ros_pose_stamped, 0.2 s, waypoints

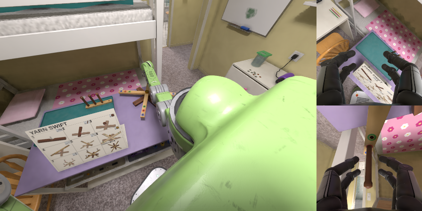R 705 -668 133, 48 -51 -71, 70 71 -4, 46, tips 18 -31 147, 18 31 147, -18 31 146, -18 -31 146. L 723 191 481, 57 0 -82, 20 -97 14, 65, tips 18 40 146, 18 -41 146, -18 -41 147, -18 41 146. Base. Head -50 52. Camera 83 -60 750, 39 -47 -79, -77 -64 0
right_pose: {position: {x: 0.7053, y: -0.6679, z: 0.1330}, orientation: {x: 0.341, y: 0.860, z: -0.162, w: 0.344}}
right_gripper: {position: 0.0458}
right_thumb: {thumb_x: 0.0184, thumb_y: -0.0310, thumb_z: 0.1466}
right_index: {index_x: 0.0184, index_y: 0.0307, index_z: 0.1466}
right_middle: {middle_x: -0.0184, middle_y: 0.0306, middle_z: 0.1464}
right_ring: {ring_x: -0.0184, ring_y: -0.0308, ring_z: 0.1464}
left_pose: {position: {x: 0.7226, y: 0.1909, z: 0.4812}, orientation: {x: 0.947, y: 0.119, z: 0.296, w: 0.039}}
left_gripper: {position: 0.0651}
left_thumb: {thumb_x: 0.0184, thumb_y: 0.0405, thumb_z: 0.1463}
left_index: {index_x: 0.0184, index_y: -0.0407, index_z: 0.1461}
left_middle: {middle_x: -0.0184, middle_y: -0.0410, middle_z: 0.1468}
left_ring: {ring_x: -0.0184, ring_y: 0.0407, ring_z: 0.1461}
base: {forward: 0.0000, left: 0.0000, turn_left: 0.000}
head: {pan: -0.876, tilt: 0.908}

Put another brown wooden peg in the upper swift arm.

right_pose: {position: {x: 0.6912, y: -0.6528, z: 0.1450}, orientation: {x: 0.342, y: 0.859, z: -0.161, w: 0.346}}
right_gripper: {position: 0.0467}
right_thumb: {thumb_x: 0.0184, thumb_y: -0.0307, thumb_z: 0.1464}
right_index: {index_x: 0.0184, index_y: 0.0306, index_z: 0.1464}
right_middle: {middle_x: -0.0184, middle_y: 0.0304, middle_z: 0.1463}
right_ring: {ring_x: -0.0184, ring_y: -0.0305, ring_z: 0.1463}
left_pose: {position: {x: 0.7224, y: 0.1912, z: 0.4813}, orientation: {x: 0.947, y: 0.119, z: 0.296, w: 0.039}}
left_gripper: {position: 0.0653}
left_thumb: {thumb_x: 0.0184, thumb_y: 0.0396, thumb_z: 0.1463}
left_index: {index_x: 0.0184, index_y: -0.0400, index_z: 0.1461}
left_middle: {middle_x: -0.0184, middle_y: -0.0412, middle_z: 0.1468}
left_ring: {ring_x: -0.0184, ring_y: 0.0400, ring_z: 0.1461}
base: {forward: -0.0002, left: -0.0005, turn_left: 0.000}
